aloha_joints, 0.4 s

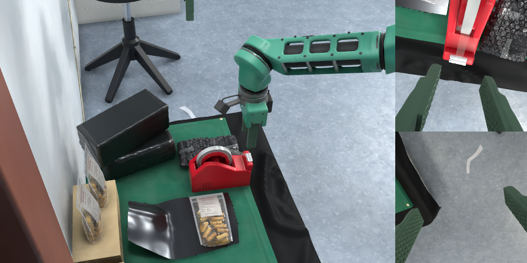R joints 10 -48 34 110 40 -119 30, 252 -280 266, 0 0 -100, 0 -100 0, 104. L joints -25 -62 29 106 24 -86 53, 133 177 155, 0 2 -100, 4 -100 -2, 48. Torso joints 36. Base. Camera 320 990 1005, -5 -70 -71, -100 8 -1
[-0.441, -1.086, 0.502, 1.846, 0.418, -1.502, 0.926, 0.46, 0.171, -0.837, 0.598, 1.919, 0.701, -2.070, 0.528, 1.00, 0.036, 0.000, 0.000, 0.000]

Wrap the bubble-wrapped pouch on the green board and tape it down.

[-0.389, -1.077, 0.462, 1.881, 0.435, -1.501, 0.894, 0.46, 0.171, -0.838, 0.597, 1.920, 0.700, -2.070, 0.529, 1.00, 0.036, 0.000, 0.000, 0.000]
